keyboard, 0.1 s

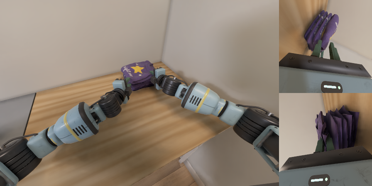R 75 393 564, -35 27 90, 11 96 -25, 8. L -60 378 460, 25 21 94, -11 -96 25, 26. Base. Head -6 45. Camera 470, 0 71 71, 100 0 0

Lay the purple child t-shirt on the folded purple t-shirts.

R> x4 L> a1 s5
